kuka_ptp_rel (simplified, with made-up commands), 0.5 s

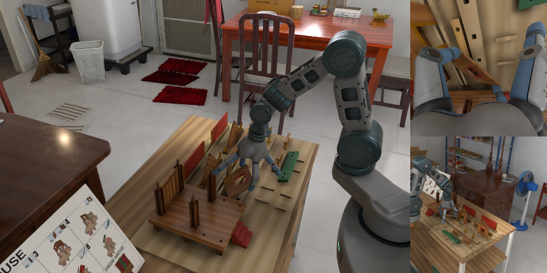R joints 48 -43 13 132 -5 28 -122, 494 -125 91, 13 6 -99, -50 87 -1, 105, tips 0 -62 157, 116 0 145, 0 62 157, -116 0 145. Torso joints 583. Base. Camera 290 747 870, 31 -76 -57, -93 -37 -2

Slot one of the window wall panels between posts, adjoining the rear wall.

PTP_REL {A1 0.03, A2 0.05, A3 -5.12, A4 -1.19, A5 -0.34, A6 6.29, A7 0.55}
GRIP(90.0)
